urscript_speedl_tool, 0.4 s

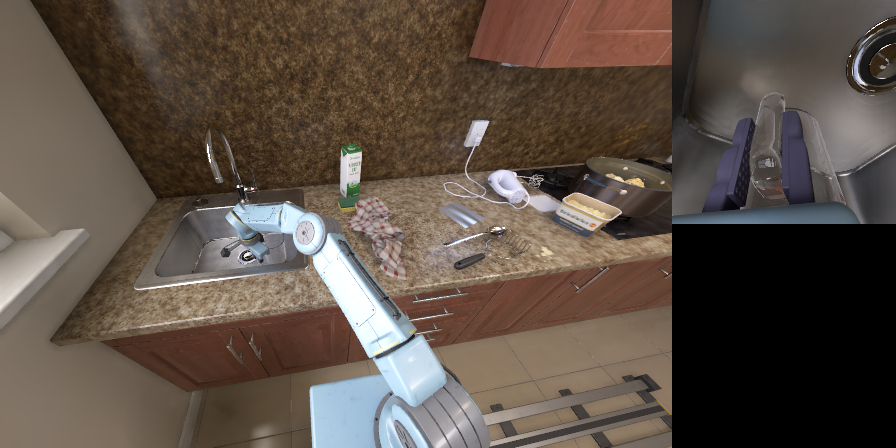R -308 666 569, 0 100 1, -77 -1 63, 22. Base. Head -9 41. Camera 1505, 0 66 75, 100 0 0

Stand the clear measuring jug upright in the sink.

speedl(in_tool([0.002, 0.000, 0.017, 0.00, 0.00, 0.00]), a=5)
rq_move(255)
set_base([0.000, 0.000, 0.000])
set_head([0.00, 0.00])
